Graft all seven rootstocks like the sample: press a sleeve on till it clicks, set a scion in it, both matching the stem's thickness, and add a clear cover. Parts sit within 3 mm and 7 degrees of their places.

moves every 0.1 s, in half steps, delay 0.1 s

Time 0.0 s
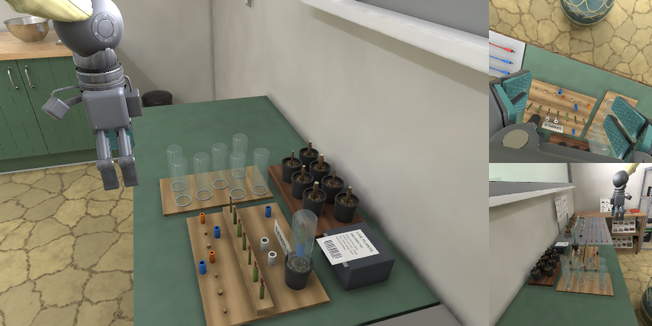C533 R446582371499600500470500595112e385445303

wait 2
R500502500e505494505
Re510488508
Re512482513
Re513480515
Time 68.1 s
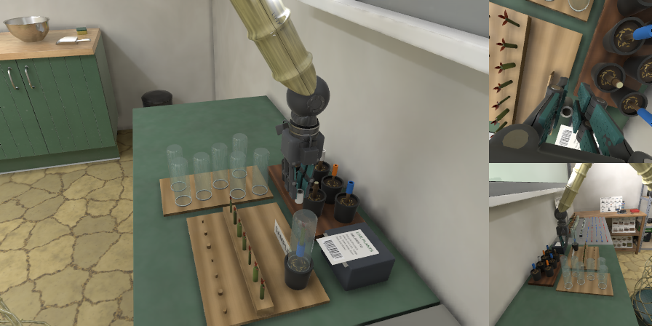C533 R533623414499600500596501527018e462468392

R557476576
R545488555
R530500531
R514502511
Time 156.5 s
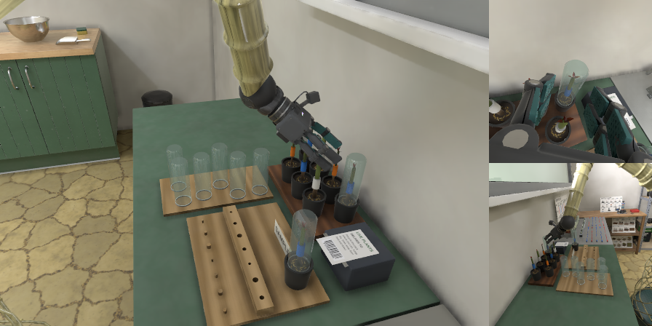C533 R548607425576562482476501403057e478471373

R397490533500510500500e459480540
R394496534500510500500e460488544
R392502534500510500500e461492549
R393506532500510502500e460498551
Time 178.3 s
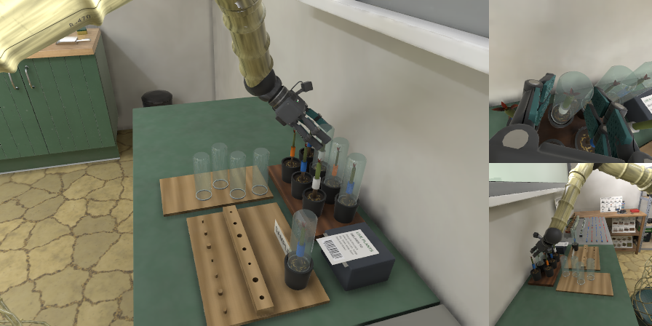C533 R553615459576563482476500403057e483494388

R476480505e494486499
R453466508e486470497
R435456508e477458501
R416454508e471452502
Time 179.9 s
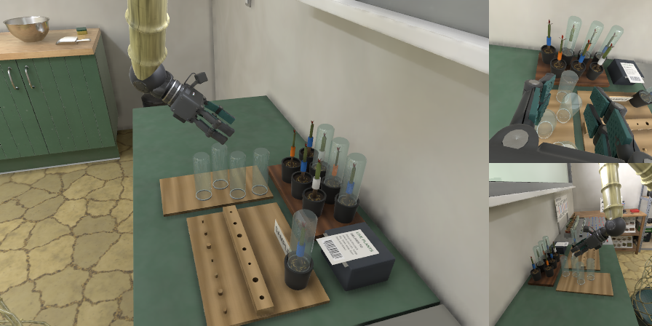C533 R481606449579562503503501400057e462467390

R420518474500488500500e477498522
R440514483500490502500e484500517
R463508490e489500512
R485504495e497502505
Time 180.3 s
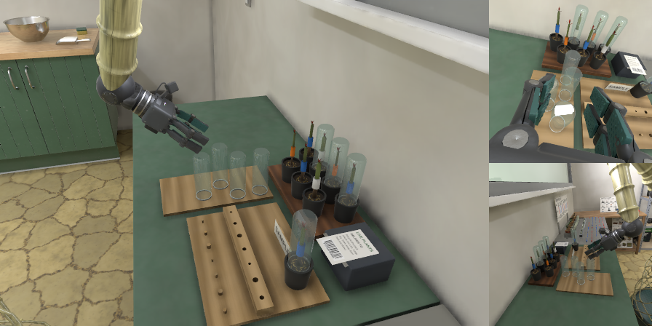C533 R468609445578562509510501401057e458466394

R495502497498500500500
hold
hold
R500514500
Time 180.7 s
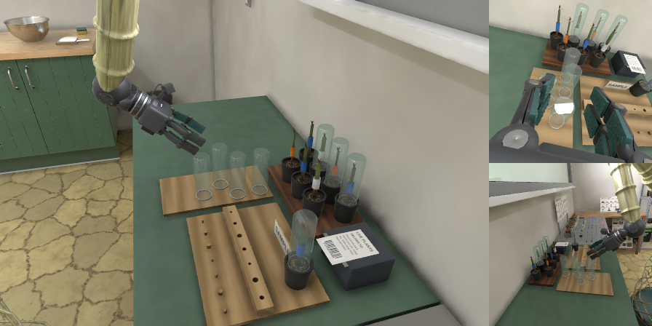C533 R467609444578562508510500401057e457466395

R500534500
R500554502e512544531
R500564502e515556534
R500568500e512558537
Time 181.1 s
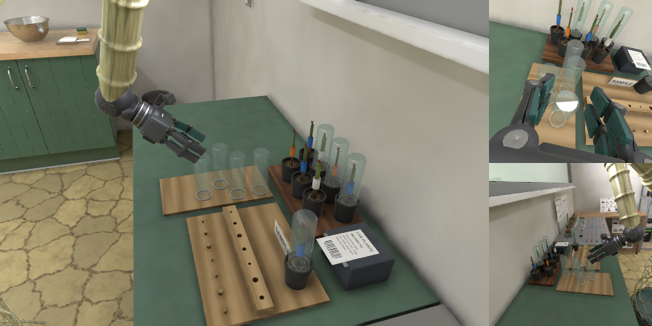C533 R467618444578562508510500401057e458472399

R500562498e509552535
R498544500
R498526500
R500510500
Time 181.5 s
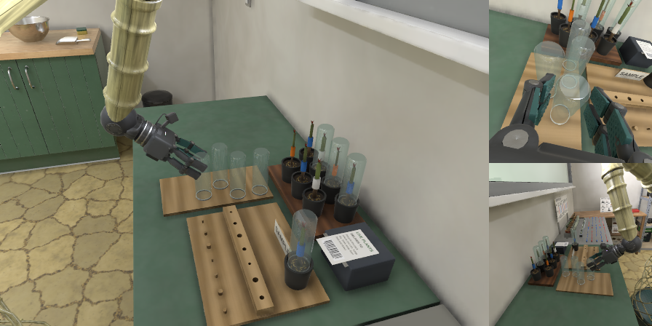C533 R467630444578562508510500401057e460484407

hold
hold
R498500500500500500486
hold
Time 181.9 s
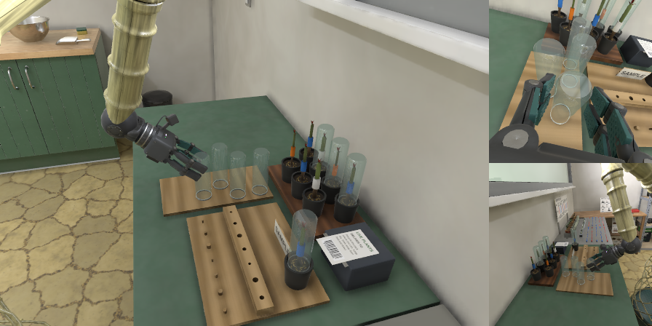C533 R467630444578562508510500401057e460484407

hold
hold
hold
hold
R500484500
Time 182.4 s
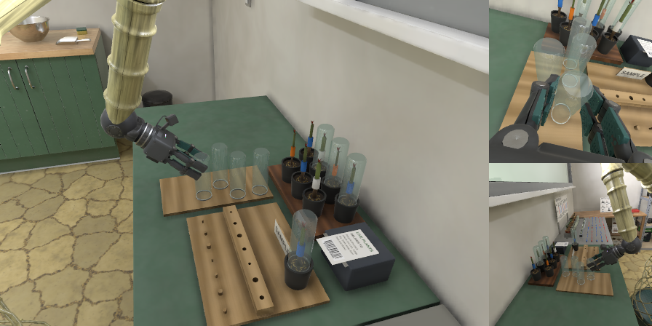C533 R467630444578562508510500401045e460484407

R500464500
R498434500e496444460
R498410500e496426444
R500396500e487414436
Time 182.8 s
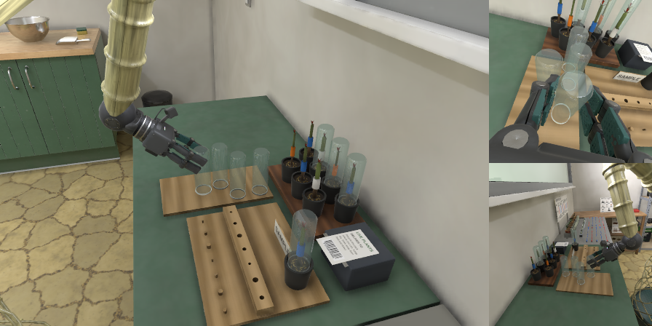C533 R467620444578562508510500401045e459473399

R500390500500500500500e482412431
R500388500e479416426
R506388501e480422424
R517392506e484432423
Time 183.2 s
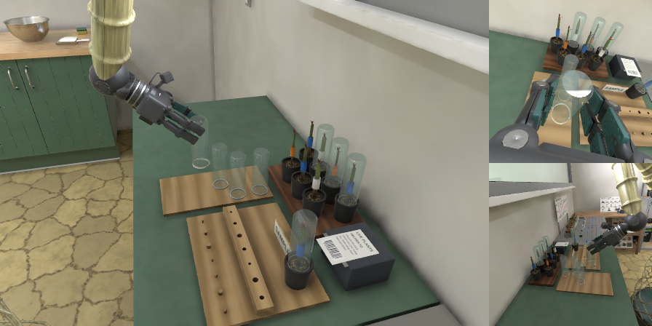C533 R468596444578562509511500401045e455455383

R530398513e490444424
R550412523500504500500e498462436
R571428530500510500500e505482456
R586454537500514500500e516502481
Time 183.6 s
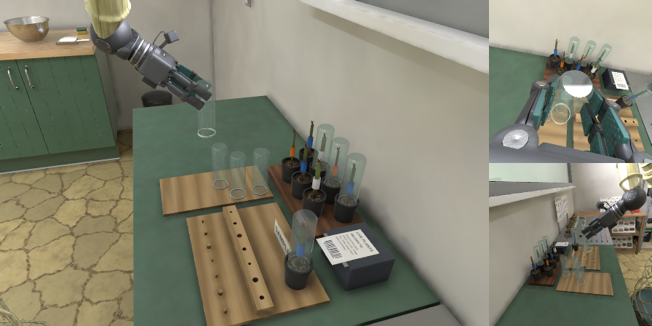C533 R476575448578562507509500400045e455446369

R595478541500514498500e524520503
R601498542500514498500e526532520
R601512542500514498500e529540529
R599516544500512498500e530544533
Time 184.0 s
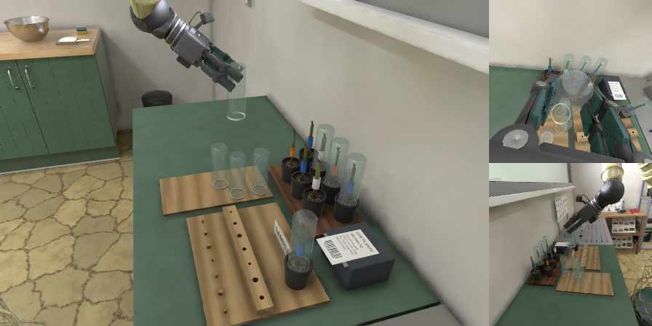C533 R497571457578563498497500400045e460452372

R599518542500512498500e531548535
R599520542500512498500e529550535
R599522542500510500500e529556537
R599520544500510500500e526558538
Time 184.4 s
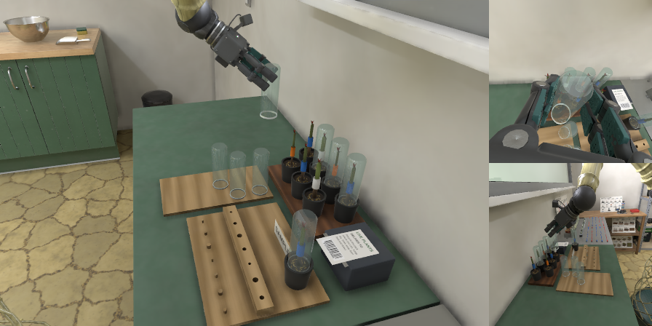C533 R516574465578562491489500401045e465460378

R599518542502512498500e526562540
R595520541502512498500e524564540
R586518539500510498500e520564539
R563514530500506498500
